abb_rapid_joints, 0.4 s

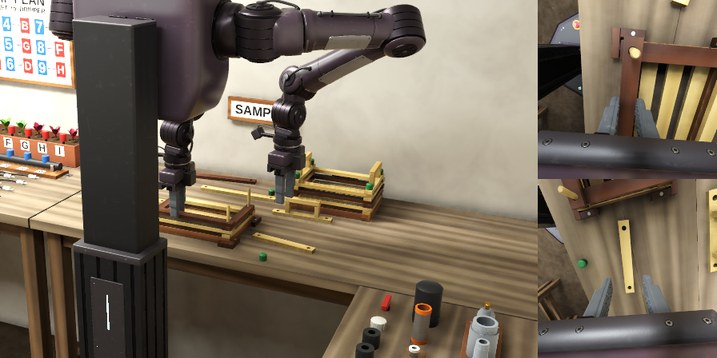R joints 98 60 -135 135 -58 -24 -106, 266 -230 933, 0 0 -100, 99 -13 0, 41. L joints 76 9 -125 118 -62 -30 106, 212 39 864, 1 0 -100, 100 1 1, 21. Torso joints 850. Base. Camera -1244 -744 1535, 89 33 -33, 36 -93 4
T_ROB_R: MoveAbsJ [97.6,60.3,-135.3,135.2,-57.9,-23.6,-105.8], vmax, fine, tool0;
T_ROB_R: g_MoveTo 40.8;
T_ROB_L: MoveAbsJ [75.7,9.4,-125.3,117.9,-62.3,-30.0,106.3], vmax, fine, tool0;
T_ROB_L: g_MoveTo 20.8;
Set_torso [850.4];
Set_base [0.0,0.0,0.0];

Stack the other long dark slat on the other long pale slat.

T_ROB_L: MoveAbsJ [76.0,9.7,-125.1,118.2,-62.5,-29.8,106.3], vmax, fine, tool0;
T_ROB_L: g_MoveTo 37.8;
Set_base [-0.2,0.1,0.0];
